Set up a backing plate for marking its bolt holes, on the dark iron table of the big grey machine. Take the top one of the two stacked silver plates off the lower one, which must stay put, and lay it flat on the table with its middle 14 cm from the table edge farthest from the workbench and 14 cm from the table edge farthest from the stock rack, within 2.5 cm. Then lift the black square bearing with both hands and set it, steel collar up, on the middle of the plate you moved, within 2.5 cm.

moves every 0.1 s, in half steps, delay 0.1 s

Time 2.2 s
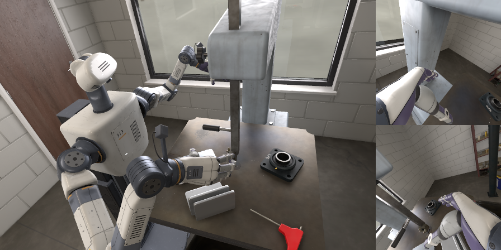C536 R507607359526547584594507468096t515488623i521606624m504606625r487607622l472604602e432654304 L531618505538566436420489441096t515512623i521394624m504394625r487393622l472396602e451650551

hold
Lm500502500
Li498500500m500519499r500511501l500502501
Li496500500m500544485r500542494l502524507
Li495500500m501556462r502564467l506554496
Lm502542456r503552448l507562468
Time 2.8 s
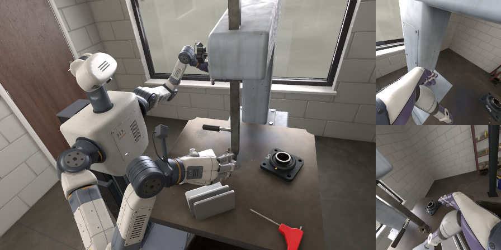C536 R507607359526547584594507468096t515488623i521606624m504606625r487607622l472604602e432654304 L531619505538566436420489441087t515512623i518395624m504426618r487421620l473410608e451650551

Li498500500m502519468r502525456l504539454
Ll502512462
Lm501501493
Lm500500495r500500495l501500494
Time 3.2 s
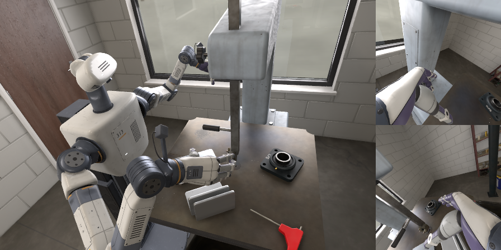C536 R507607359526547584594507468096t515488623i521606624m504606625r487607622l472604602e432654304 L531619504538566436420489441072t515512623i516395624m506457579r490461571l478461563e451650551

Rm500498500 Lr500500498l500500498
Ri498500500m500481499r500489501l500498501 Lr500500498l500500499
Ri496500500m500456485r500458494l502476507 Lr500500498
Ri495500500m502444462r502436467l506446496
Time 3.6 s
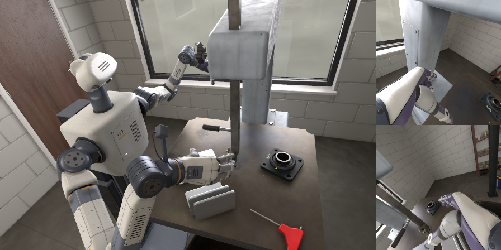C536 R507607359526547584594507468096t515488623i520606624m504595625r487600622l472603603e432654304 L531619504538566436420489441072t515512623i516395624m506456574r490461568l479461560e451650551

Rm502458456r503448447l507438468
Ri498500500m502481468r502475456l504461454 Lr500499499
Rl502488462
Rm500498493
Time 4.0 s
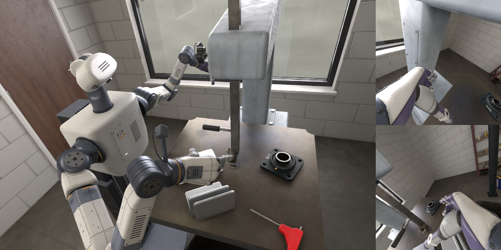C536 R507607359526547584594507468071t515488623i516604624m506544580r490539572l478538570e432654304 L531619504538566436420489441072t515512623i516395624m506456574r490460566l479461560e451650551

Rm500500495r500501495l501500494
R500496500r500500498l500500498 L500496500
R500488500r500500498e500488500 L500488500e500488500
R500476500r500500498e500476500 L500476500e500476500
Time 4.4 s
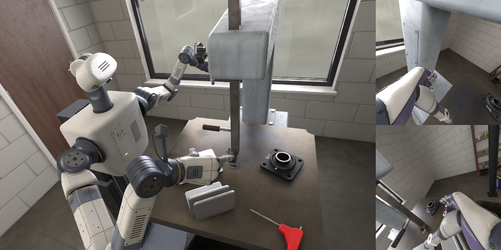C536 R507607358526547584594507468072t515488623i516605624m506544574r490540568l479539560e432654304 L531618504538566436420489441072t515512623i516395624m506456574r490460566l479461560e451650551

R500464500r500500498e498464500 L500464500e498462500
R500454500e502454500 L500454500e502454500
R500442500r500501499e506444499 L500442500e507444503
R500444500e504446499 L500444500e506446501
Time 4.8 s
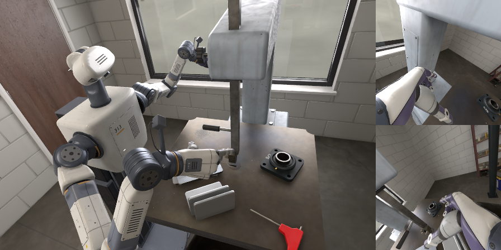C536 R507599358526547584594507468072t515488623i516605624m506544574r490539567l478539560e433648304 L531611505538566436420489441072t515512623i516395624m506456574r490460566l479461560e451643551

R500448500e502448500 L500446500e502448502
R500452500e500452500 L500452500e500452500
R500454500e500454500 L500454500e498454500
R500454500e500454500 L500454500e500454500
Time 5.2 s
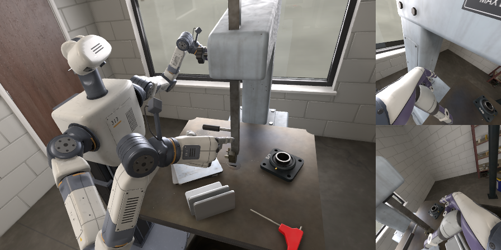C536 R507589358526547584594507468072t515488623i516605624m506544574r490540566l478539560e433637304 L531601504538567436420489441072t515512623i516395624m506456574r490460566l479461560e452633551

R500458500e498456500 L500456500e500456498
R500454500e498454500 L500454500e500454500
R500454500e500454500 L500454500e500454500
R500456500e500456500 L500456500e500456500
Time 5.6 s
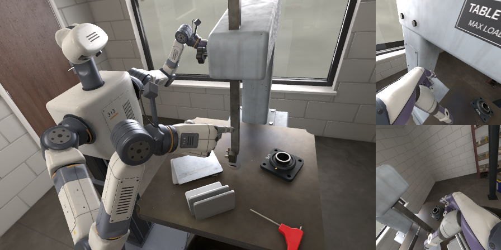C536 R507580359526547584594507468072t515488623i516605624m506544574r490540566l478539560e433629304 L531592505538567436420489441072t515512623i516395624m506456574r490460566l479461560e452624551

R500456500e500456500 L500456500e500456500
R500456500e500456500 L500456500e498456500
R500454500e500454500 L500456500e500456500
R500454500e500454500 L500456500e500456500
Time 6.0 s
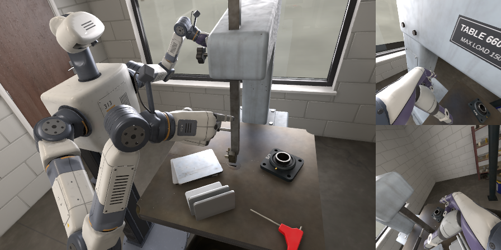C536 R507572358526547584594507468072t515488623i516605624m506544574r490540566l478539560e433620304 L531583504538566436420489441072t515512623i516395624m506456574r490460566l479461560e452616551

R500454500e500454500 L500454500e500456500
R500456500e498456500 L500456500e498456500
R500462500e496460501 L500460500e496458499
R500470500e492468502 L500470500e493466497
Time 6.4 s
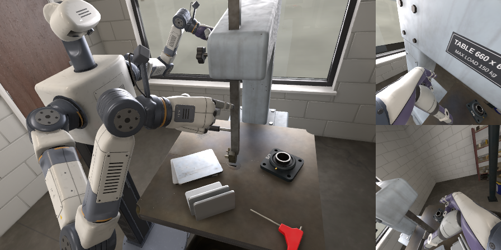C536 R507563359526547584594507468072t515488623i516605624m506544574r490540566l478539560e433611304 L531575504538566436420489441072t515512623i516395624m506456574r490460566l479461560e452607551

R500484500 L500484500e493480497
hold
hold
hold
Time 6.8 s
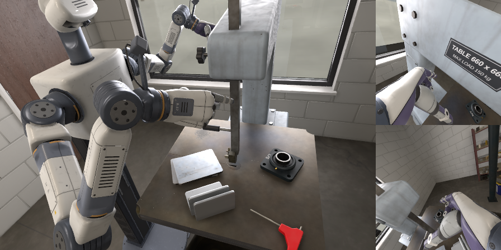C536 R507561359526547584594507468072t515488623i516605624m506544574r490540566l478539560e432607304 L531572505538566436420489441072t515512623i516395624m506456574r490460566l479461560e451603551

hold
hold
R499500513513496501500 L500516498501500504500
R498500527525490503500 L501538496502500508500
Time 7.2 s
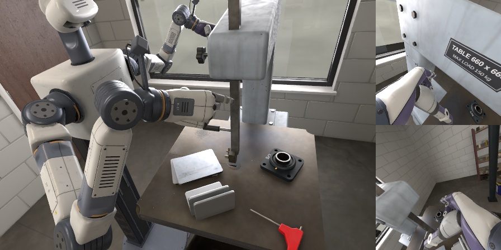C536 R507561359525547584594507468072t515488623i516605624m506544574r490540566l478539560e432607304 L531572505538567436420489441072t515512623i516395624m506456574r490460566l479461560e451603551

R499498541542484507500 L504566491501500514500
R498494547555480509500 L505580487501502516500
R495488546566480513500 L504590481502502520500
R492482540572480513500e508572566 L501594477502504520500
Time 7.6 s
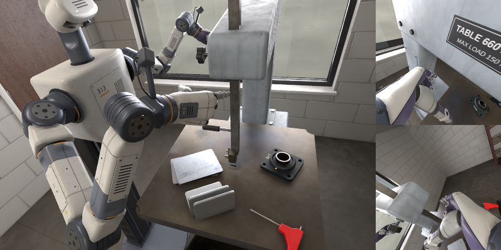C536 R506559367514521597596519482072t515488623i516605624m506544574r490540566l478539560e434614310 L532585502532570436421482441072t515512623i516395624m506456574r490460566l479461560e448606550

R490474529575482517500e507570572 L497592474502504518500
R489472517575482517500 L494588471501504516500
R491468504576482519500 L493584467501506516500e482504502
R494468491576484519500 L493582465501506516500e486500503
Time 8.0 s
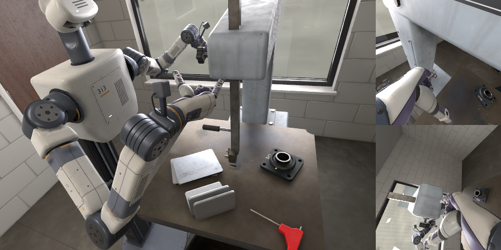C536 R504552372503474597594532506072t515488623i516605624m506544574r490540566l478539560e435627322 L531602497521574436422474443072t515512623i516395624m506456574r490460566l479461560e444609549

R497468478576486521500 L490576463503508514500e490498502
R499470467576486521500e479538543 L490570461502508512500e494498501
R501476457574486521500e467530519 L487566460502508512500
R503480448574486521500e464528512 L487562458502508512500
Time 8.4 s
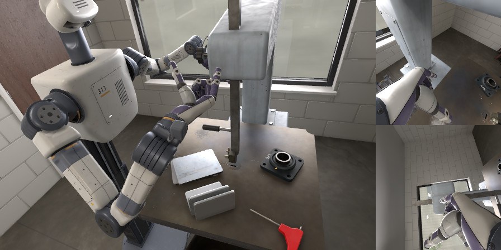C536 R503544367501431573588535532072t515488623i516605624m506544574r490540566l478539560e433636334 L529617490511576437422467447072t515512623i516395624m506456574r490460566l479461560e442609550

R505488438574488521500e464528514 L487558456502508510500
R508494431574488523500e467526517 L487556456502510508500
R511502426574488523500e464524512 L488554455504510507500
R512510422574488523500e463520510 L487550456504510507500
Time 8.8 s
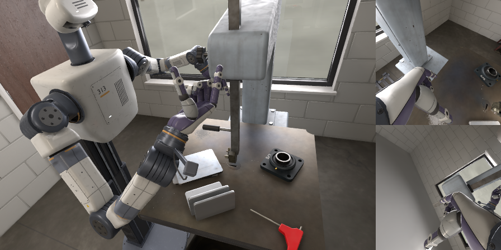C536 R505541353509406532579526555072t515488623i516605624m506544574r490540566l478539560e427641336 L526628482503578437421463451072t515512623i516395624m506456574r490460566l479461560e443608550

R512520420574488523500e467522517 L487546456503510505500
R513530416574488523500e470522523 L486542452503512503500
R513540416574488521500 L488540452503512503500
R513548416574488521500 L488538452503512503500
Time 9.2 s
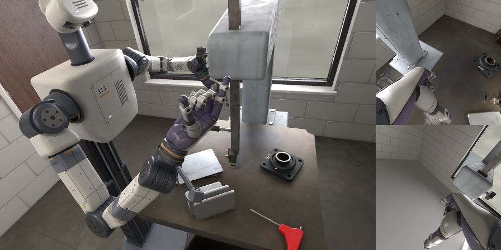C536 R508545335523404486572507569072t515488623i516605624m506544574r490540566l478539560e420645339 L523637473495579439419461456072t515512623i516395624m506456574r490460566l479461560e447605551

R513558417576488521500 L488536453504510501500
R510566420576488521500 L488532453504510501500
R509574425574486521500 L488528452504512499500
R506580431574486521500 L488528452504512499500
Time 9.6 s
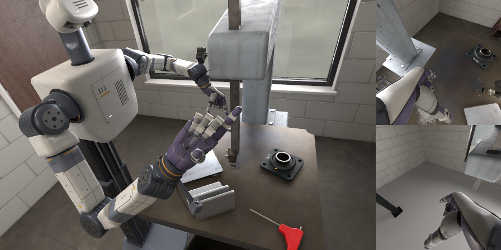C536 R511557318538426445567481572072t515488623i516605624m506544574r490540566l478539560e414648341 L521644464490581442417461460072t515512623i516395624m506456574r490460566l479461560e455602550

R503588438574488521500 L488526453505512497500
R501594447576488521500 L490524453505512497500
R499596457576488519500 L492522455505514497500
R494598464576488519500 L492520455505514495500
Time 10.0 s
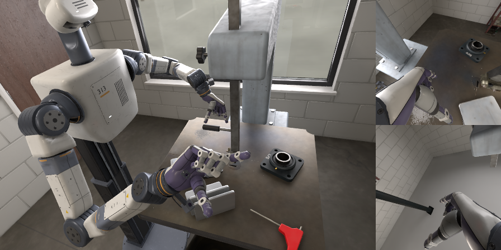C536 R512576306552465422565456562072t515488623i516605624m506544574r490540566l478539560e404647334 L518649455487583446413464466072t515512623i516395624m506456574r490460566l479461560e461607546

R490602473576488519500 L492518455507512494500
R486602483575488517500 L492516455507512492500
R483602496575488517500 L494514454508514490500
R480598504576488519500 L497512458508514490500
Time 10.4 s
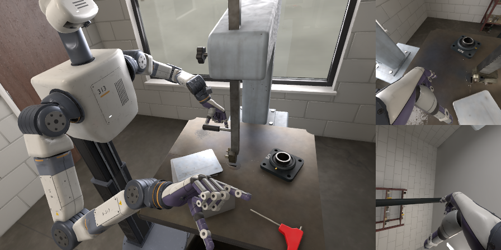C536 R510597301560512421567437541072t515488623i516605624m506544574r490540566l478539560e395647332 L517652447486586450409469472072t515512623i516395624m506456574r490460566l479461560e465616539

R475594518576486519500 L500510459508514490500
R471588527576486519500 L500510459508512488500
R465584538576486519500 L501508459509514486500
R462572545573486517500 L502506461509514484500
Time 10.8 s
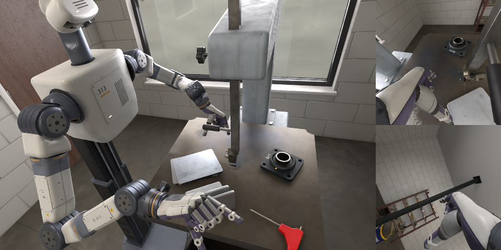C536 R506616305562554443572432514072t515488623i516605624m506544574r490540566l478539560e387646331 L517655439488589456405477479072t515512623i516395624m506456574r490460566l479461560e468623532

R461560549567486516500 L505504466509512486500
R463544547556488515500 L504504472509510486500
R472530541543490511500 L506502480508508488500
R480518529530492508500 L503500487504506491500
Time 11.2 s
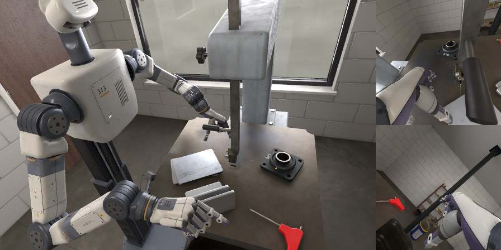C536 R498628316559578476579439493072t515488623i516605624m506544574r490540566l478539560e379645330 L518655433494593463402488486072t515512623i516395624m506456574r490460566l479461560e471627526

R489508517517496504500 L503500493
hold
hold
hold
